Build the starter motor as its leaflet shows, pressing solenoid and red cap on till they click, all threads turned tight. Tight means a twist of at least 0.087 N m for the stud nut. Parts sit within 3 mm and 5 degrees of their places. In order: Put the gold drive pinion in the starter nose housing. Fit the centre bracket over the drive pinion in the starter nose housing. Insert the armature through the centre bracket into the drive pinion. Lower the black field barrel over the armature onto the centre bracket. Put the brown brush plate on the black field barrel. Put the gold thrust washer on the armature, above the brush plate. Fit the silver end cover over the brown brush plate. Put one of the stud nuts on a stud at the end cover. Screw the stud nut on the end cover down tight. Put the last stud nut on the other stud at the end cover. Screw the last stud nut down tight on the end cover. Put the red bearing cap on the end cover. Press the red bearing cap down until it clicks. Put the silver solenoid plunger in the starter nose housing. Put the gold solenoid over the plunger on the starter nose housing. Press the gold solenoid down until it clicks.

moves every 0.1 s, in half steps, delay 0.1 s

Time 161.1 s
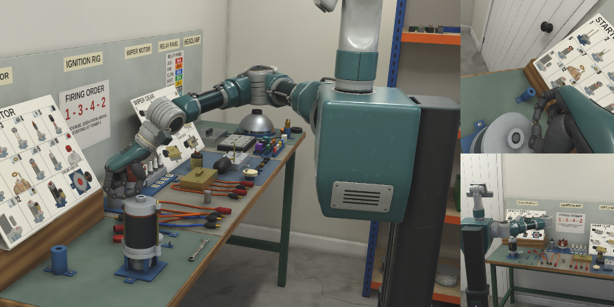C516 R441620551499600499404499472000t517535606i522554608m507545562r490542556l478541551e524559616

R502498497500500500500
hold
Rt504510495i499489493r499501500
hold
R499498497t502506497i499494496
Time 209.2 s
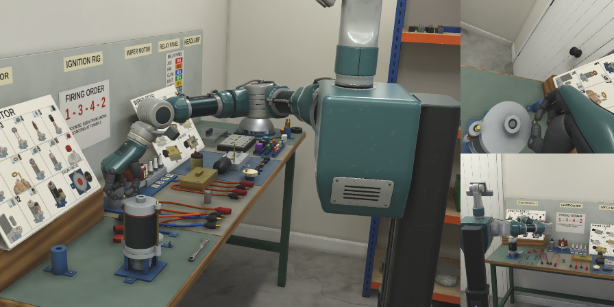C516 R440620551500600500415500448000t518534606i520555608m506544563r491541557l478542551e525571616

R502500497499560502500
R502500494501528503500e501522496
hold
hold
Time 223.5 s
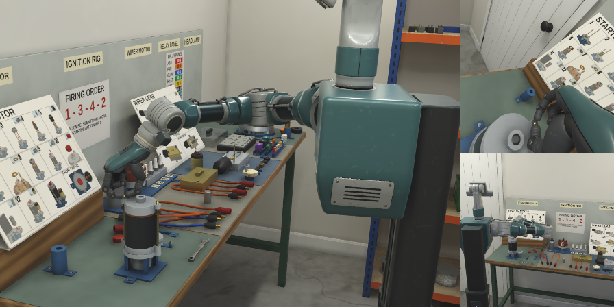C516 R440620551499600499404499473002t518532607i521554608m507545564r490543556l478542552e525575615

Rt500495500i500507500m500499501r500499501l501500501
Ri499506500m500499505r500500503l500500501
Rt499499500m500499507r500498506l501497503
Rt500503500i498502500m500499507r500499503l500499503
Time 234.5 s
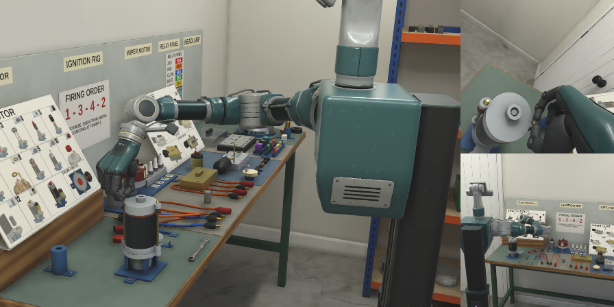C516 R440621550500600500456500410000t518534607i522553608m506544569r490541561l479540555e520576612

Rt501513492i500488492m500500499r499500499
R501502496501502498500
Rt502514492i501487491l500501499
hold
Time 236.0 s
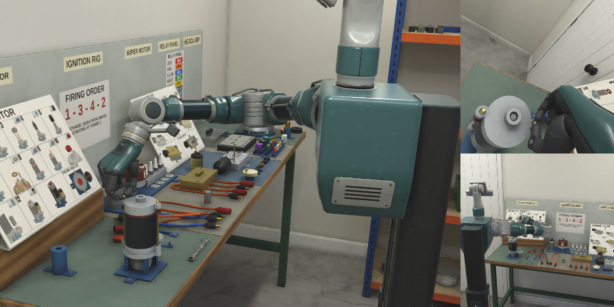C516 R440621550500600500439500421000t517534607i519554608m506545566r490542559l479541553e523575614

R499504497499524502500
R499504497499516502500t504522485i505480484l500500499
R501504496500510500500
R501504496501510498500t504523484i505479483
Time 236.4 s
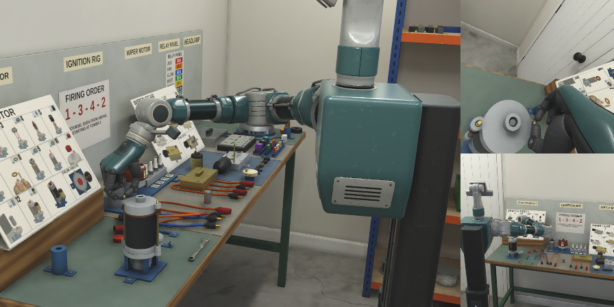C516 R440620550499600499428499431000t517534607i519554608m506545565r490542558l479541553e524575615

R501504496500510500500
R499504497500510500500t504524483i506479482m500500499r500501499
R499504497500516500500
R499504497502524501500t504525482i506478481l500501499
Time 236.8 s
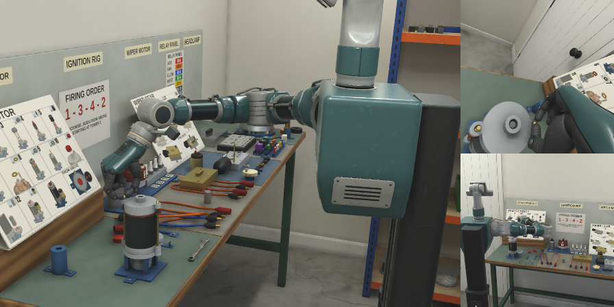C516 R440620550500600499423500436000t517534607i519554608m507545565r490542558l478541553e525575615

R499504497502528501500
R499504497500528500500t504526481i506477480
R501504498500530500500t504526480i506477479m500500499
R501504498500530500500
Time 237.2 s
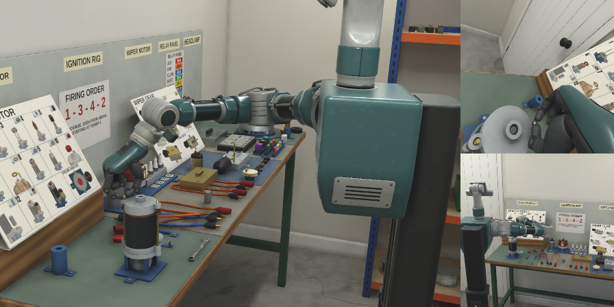C516 R440620551499600499412499452000t517534607i519554608m507544564r490543557l478542552e526575615

R499504497500530500500t505527479i507476478r500500499e499494502
R499504497500528500500
R499504497500520500500t505528478i507475477
R499504497500510500500
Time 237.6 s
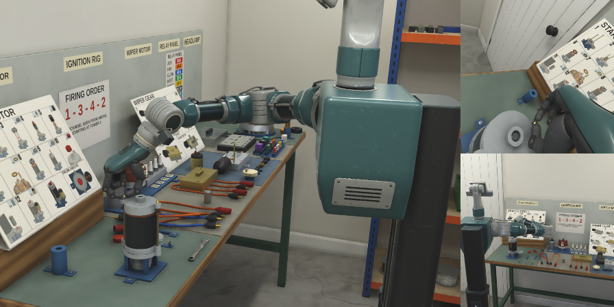C516 R440620551499600499405499470000t517534607i519554608m507544564r490543557l478542552e525574615

hold
hold
R499504497500516500500
R499504497500528500500
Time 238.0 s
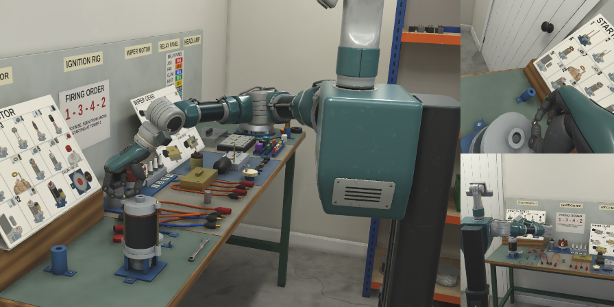C516 R440620551499600499403499476000t517535607i519554609m507544564r490543557l478542552e525575615

R499504497502524501500
hold
hold
hold
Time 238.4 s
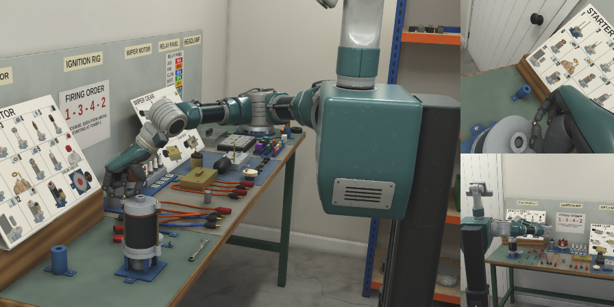C516 R440620551498600500401498485000t516535607i519554609m507544564r490543557l478542552e524575615

R501500498500500500500
hold
hold
Rt506528477i507474476m500501499l500500499
R502498497500500500500
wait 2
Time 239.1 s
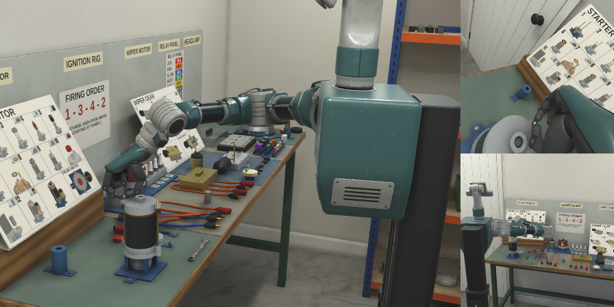C516 R440620551499600499401499484000t516535607i519554609m507545563r490543556l478542551e524575615

hold
Rt504522485i505480484
Rt501507496i501493496
Rt500499500i500501500
Rt500498500
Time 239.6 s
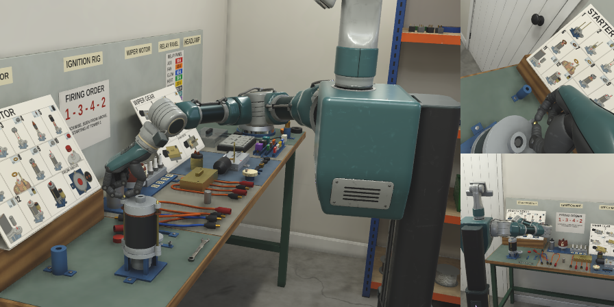C516 R440620551499600499401499484000t516534608i519554609m507545563r490543556l478542551e524575615

Rt501498500i500503500
Rt500497500i499505500m500500501r500500501l500500501
Rt501493500i499509499m500499505r500499502l501499504
Rt501495499i499508499m500498507r500498506l501497504
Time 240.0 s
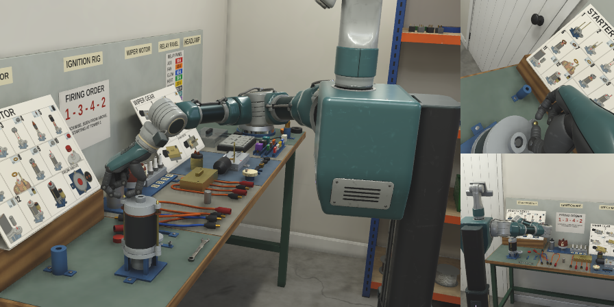C516 R440620551499600499401499485007t516530607i518560609m507545564r490542557l478541552e524575615

Rt501498499m500498508r500499504l500499504
Rm500500506l500500502
R501498498m500500504r500500502l500500502
R499490497
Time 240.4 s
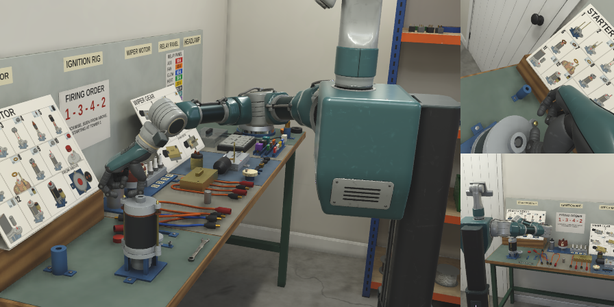C516 R440620551499600499401499485011t517528606i517565608m507544573r490541562l478540556e524575615

R499482497501502498500r500500502l500500502
R499478497m500500501r500500502l501500502
R499480497r500500502
R502488497r500500502l501500501
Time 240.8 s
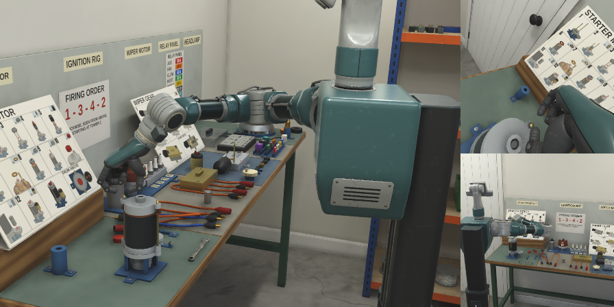C516 R440616551500600500401499486011t517528606i517565608m507543574r490541564l479539558e523574615

Rl500500501
Rr500499501
hold
R503496499
R509482504
R521474515
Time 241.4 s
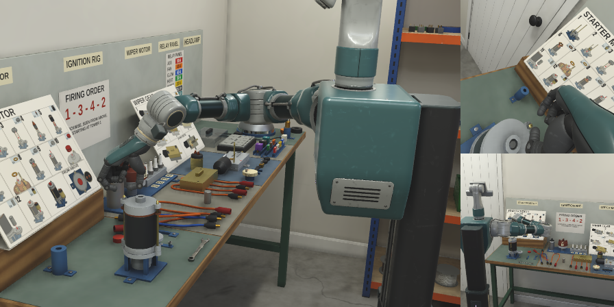C516 R440615551500600500401500486011t517528606i517565608m507543574r490540566l479539559e524573615

R545490533499496502500
R565514550
R576526562500496500500
R576530562500494500500
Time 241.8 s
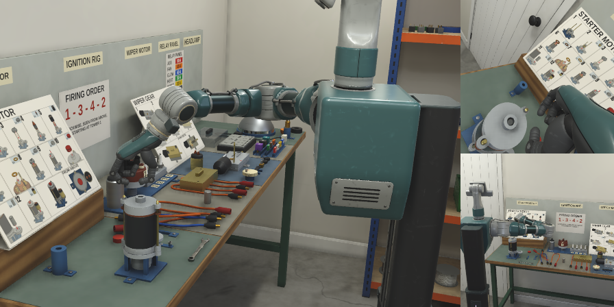C516 R450615560499600499401499484011t517528606i517565608m507543574r490540566l479539559e540570622

R576532559500494500500
R572536557500496500500
R567550551500496500500
R554568542
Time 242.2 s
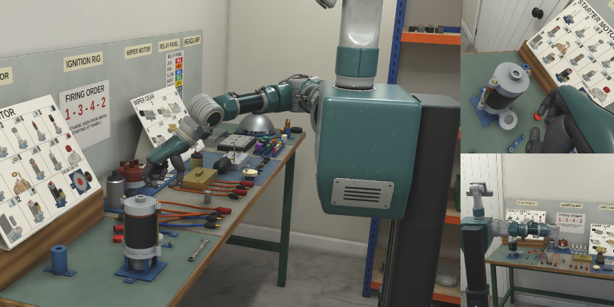C516 R465622573499600499402498480011t517528606i517565608m507543574r490540566l479539559e560563625

R533586525
R516596511501498498500
R506596502
R501586498500500500500
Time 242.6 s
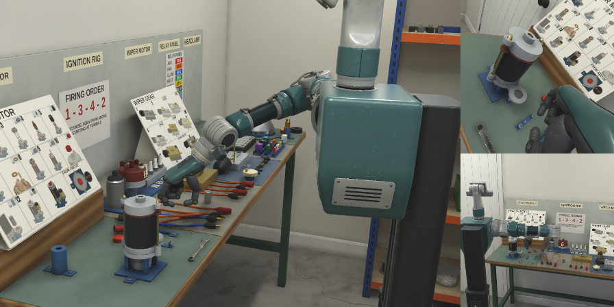C516 R471641578499600499402499478011t517528606i517565608m507543574r490540566l479539559e562565625

R502566497
R502544497
R502520497
hold
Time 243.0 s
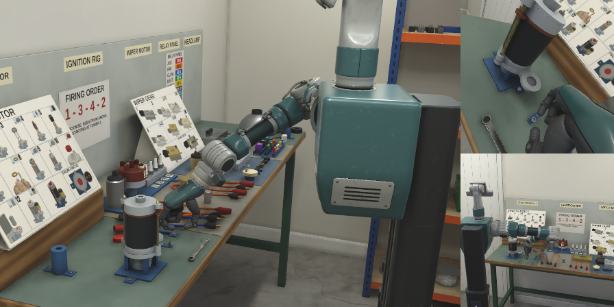C516 R471654578499600499402499478011t517528606i517565608m507543574r490540566l479539559e559569625

hold
R501498498
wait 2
R501498498
hold
R501498498
R501498498
hold
R494504501
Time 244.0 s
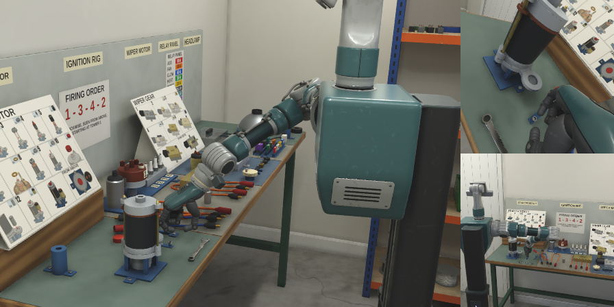C516 R471654578499600499402499478011t517528606i517565608m507543574r490540566l479539559e559569625

R482512505
R472524505500498500500
R468532507
R477534506e470516494
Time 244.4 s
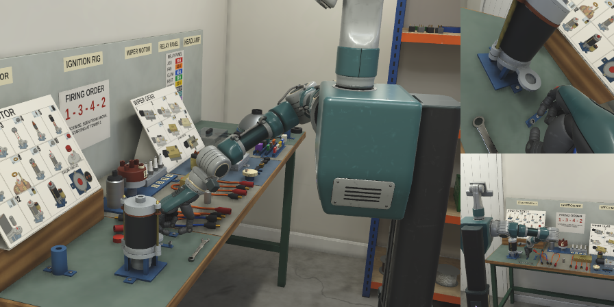C516 R466658580500600499403499478011t517528606i517565608m507543574r490540566l479539559e555573624

R489530502e481510496
R498518499
hold
R502500497
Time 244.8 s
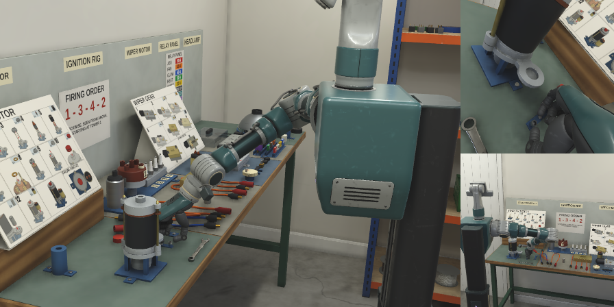C516 R464663580499600499403499478011t517528606i517565608m507543574r490540566l479539559e552575623

hold
R502500497
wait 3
R502500497
hold
hold
Rt500501500i500499500
Rt500505500i501495500
hold
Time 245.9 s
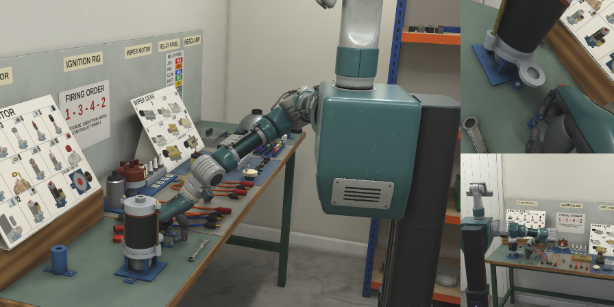C516 R464663580499600499403499478010t517529606i517565608m507543574r490540566l479539559e552575623

Ri501495500
Rt500502500i500495500
Ri500495500
Rt500502500i500495500
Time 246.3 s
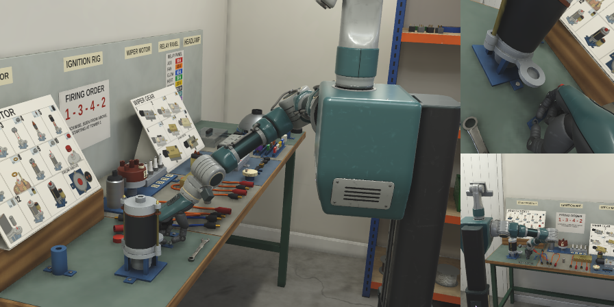C516 R464663580499600499403499478002t517534607i518558608m507543574r490540566l479539559e552575623

Rt500497500i501495500
Rt500499499i500499499
Rt501503498i501498498m500500499r500500499l500500499
Rt501506498m500500497r500500497l500500497
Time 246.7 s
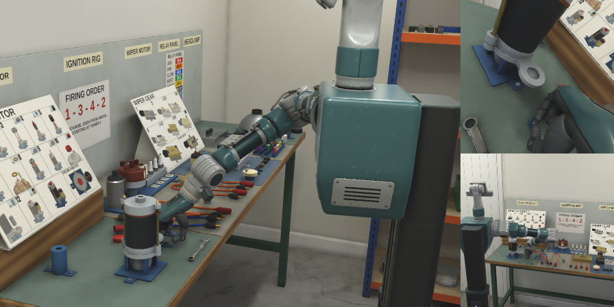C516 R464663580499600499403499478002t517532606i519554608m507543574r490540566l479539559e552575623

Rt500504499i500497498l501500497
Ri500496498m500500497r500500497
Rt500503499i501495498m500500497r500500497l501501498
Rt500504499m500500497r500500497l500500498
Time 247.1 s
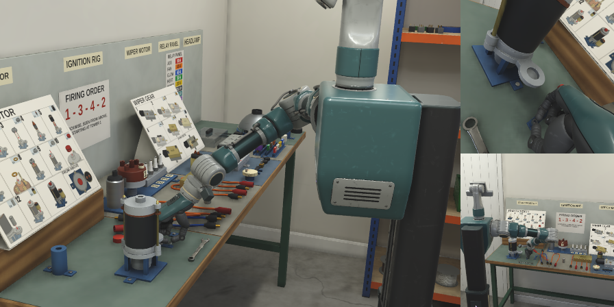C516 R464663580499600499403499478000t518535606i519555608m507543571r490540562l479539556e552575623

Rm500500497r500500497l500500498
Rt500504498m500500497r500500497l500500498
R503500499
Rm500500497r500501498l500501498
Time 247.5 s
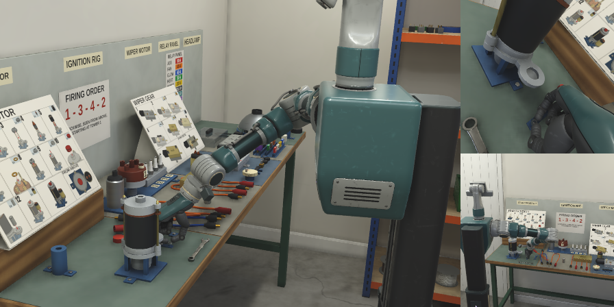C516 R464663580499600499403499478000t518535606i519555608m507543566r491540559l479540553e552575623

R503498499
R504488498
R504472498m500501498r499501499l500501499
R501450498
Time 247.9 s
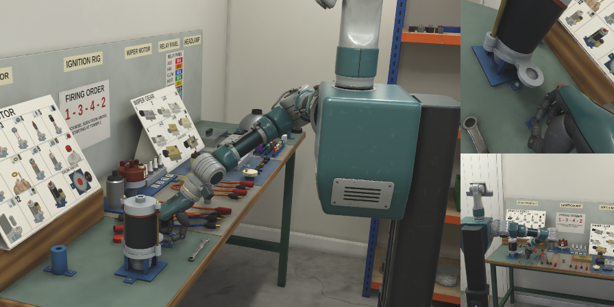C516 R465660580499600499403499478000t518535606i519555608m507544564r490541557l478541552e553573623

R502430497
R501416496r500502499
R501410498
R501410498
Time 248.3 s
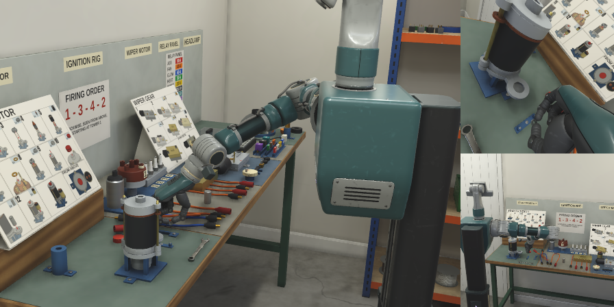C516 R464644581499600499403499478000t518535606i519555608m507544563r490543556l478542551e557567625

R502410497
R502410494500496500500
R500410490500490500500
R499424480500476500500
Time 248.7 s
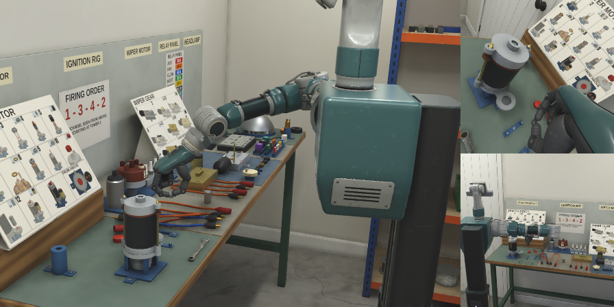C516 R464625580499600499403499475000t518535606i519555608m507544563r490543556l478542551e561562625

R499446470500458500500
R496468463500448500500
R497484459500444500500
R497494459500442500500
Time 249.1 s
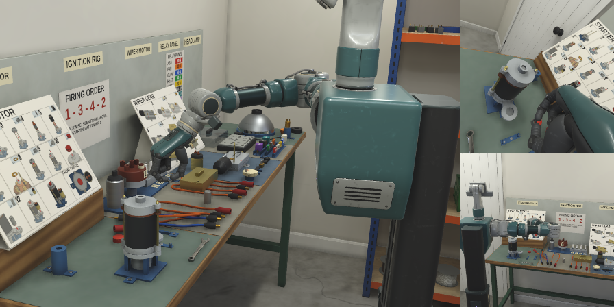C516 R464617574499600500417499444000t518535606i519555608m507544563r490543556l478542551e557563625

R497494459500440500500
R498494457500442500500e451512493
R499496458500442500500e450508492
R499496458500442500500e445512489
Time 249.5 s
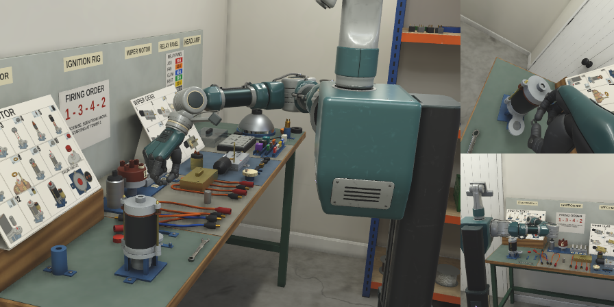C516 R463617566500600500448500415000t518535606i519555608m507544563r490543556l478542551e547566624

R498496460500442500500e444522486
R498496460500442500500e438520481
R498496460500442500500
R498494460500442500500
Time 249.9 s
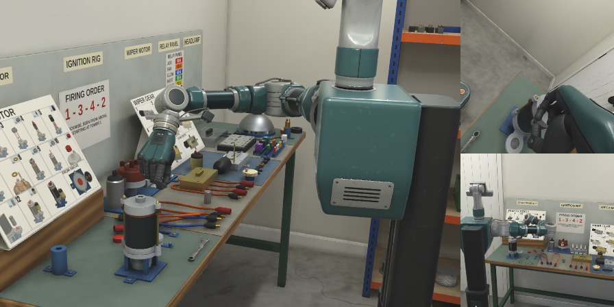C516 R462616558500600500488500401000t518535606i519555608m507544563r490543556l478542551e535570620

R499494458500442500500
R499494458501442498500
R498496460503442499500
R498496460502444501500
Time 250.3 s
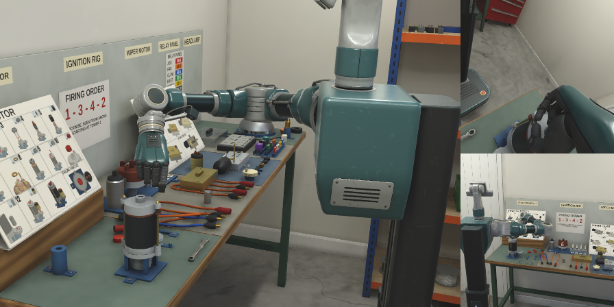C516 R462615549500600501530501405000t518535606i519555608m507544563r490543556l478542551e521573613

R497496462500446500500e441504462
R499504470500456500500e454500468
R501518481500472500500
R502520489500486500500
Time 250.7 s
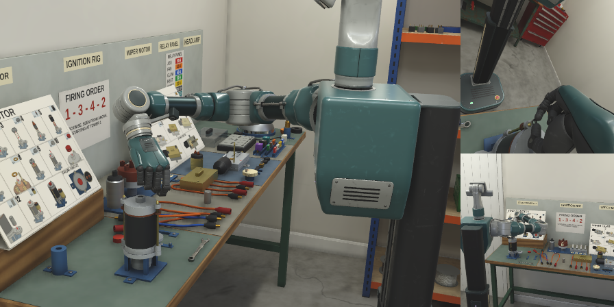C516 R461616543500600500558501419000t518535606i519555608m507544563r490543556l478542551e511574607

hold
hold
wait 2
R501500496
R499502494503502499500
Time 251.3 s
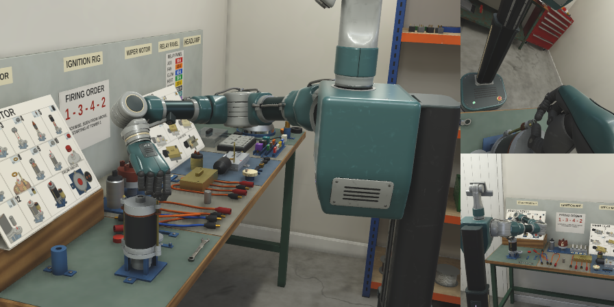C516 R461618543500600500560500420000t518535606i519555608m507544563r490543556l478542551e510574606

hold
hold
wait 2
R502502497
R502508497
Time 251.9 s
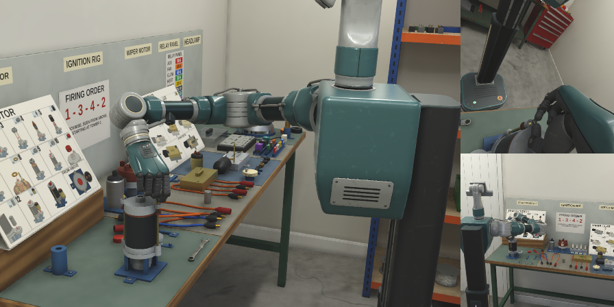C516 R461618543500600502559501420000t518535606i519555608m507544563r490543556l478542551e510575606

R502510497
R502508497
R502504497
R502498497
